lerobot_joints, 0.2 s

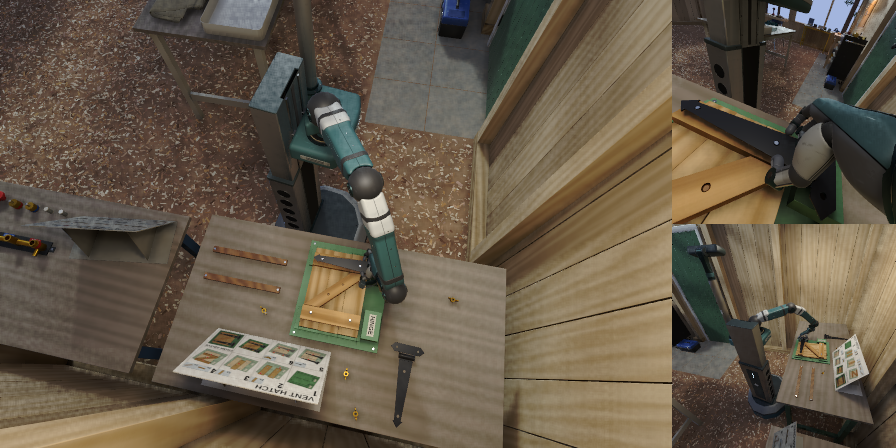R joints 50 73 63 88 -138, 325 -368 904, -46 -7 -88, -14 99 -1, 24, tips 16 20 108, 16 74 108, 7 45 63. Torso joints 769. Base. Camera 363 -743 2198, -13 36 -92, 95 32 -1
{"j1.pos": 50.0, "j2.pos": 73.2, "j3.pos": 63.5, "j4.pos": 88.1, "j5.pos": -138.3, "grip.pos": 25, "thumb_x.pos": 16.2, "thumb_y.pos": 20.3, "thumb_z.pos": 107.9, "index_x.pos": 16.2, "index_y.pos": 74.0, "index_z.pos": 108.5, "middle_x.pos": 6.5, "middle_y.pos": 45.0, "middle_z.pos": 63.0, "t1.pos": 768.8, "forward.pos": 0.0, "left.pos": 0.0, "turn_left.pos": 0.0}

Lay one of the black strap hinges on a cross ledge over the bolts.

{"j1.pos": 50.0, "j2.pos": 74.0, "j3.pos": 62.9, "j4.pos": 87.9, "j5.pos": -138.4, "grip.pos": 9, "thumb_x.pos": 17.8, "thumb_y.pos": 42.4, "thumb_z.pos": 97.9, "index_x.pos": 21.2, "index_y.pos": 51.2, "index_z.pos": 96.5, "middle_x.pos": 6.6, "middle_y.pos": 45.1, "middle_z.pos": 62.9, "t1.pos": 768.9, "forward.pos": 0.1, "left.pos": 0.0, "turn_left.pos": 0.0}
